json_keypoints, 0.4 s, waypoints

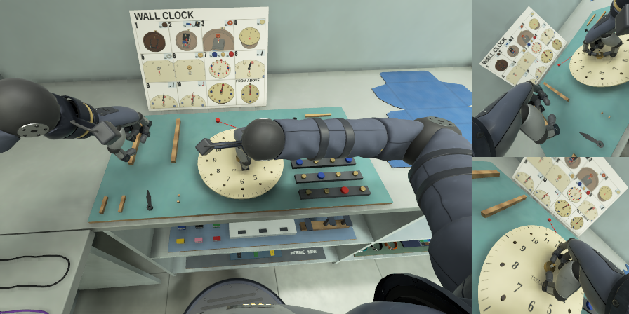R 460 -72 47, 0 1 -100, 100 0 0, 9, tips 16 30 107, 18 63 108, 7 45 63, -10 42 56, -22 42 51. L 455 167 140, 0 0 -100, -88 48 0, 11, tips 17 -29 107, 18 -65 108, 7 -44 74, -10 -41 66, -21 -39 60. Camera 123 -11 518, 59 -8 -80, -13 -99 0
{"right": {"points": [460.2, -73.2, 167.4, 445.4, -72.2, 47.4, 474.8, -72.3, 47.4], "thumb": [16.5, 29.7, 106.5], "index": [18.3, 63.2, 108.1], "middle": [6.6, 45.1, 62.9], "ring": [-10.5, 42.2, 55.9], "little": [-22.1, 42.1, 50.6]}, "left": {"points": [455.2, 166.8, 259.5, 441.6, 174.1, 139.6, 468.5, 159.4, 139.5], "thumb": [17.4, -28.7, 106.6], "index": [17.7, -65.1, 107.6], "middle": [6.5, -43.5, 73.9], "ring": [-9.8, -40.5, 66.0], "little": [-21.2, -38.9, 59.6]}}

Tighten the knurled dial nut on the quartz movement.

{"right": {"points": [461.7, -70.0, 167.2, 445.9, -72.2, 47.2, 477.0, -67.9, 47.1], "thumb": [16.5, 27.7, 106.5], "index": [18.3, 64.9, 108.0], "middle": [6.6, 44.6, 62.9], "ring": [-10.2, 42.1, 56.2], "little": [-21.7, 42.1, 50.5]}, "left": {"points": [455.5, 167.2, 259.3, 441.7, 174.6, 139.4, 468.9, 159.7, 139.3], "thumb": [18.0, -28.5, 106.6], "index": [17.7, -65.3, 107.7], "middle": [6.5, -43.5, 74.0], "ring": [-9.9, -40.3, 65.6], "little": [-20.9, -38.8, 59.7]}}
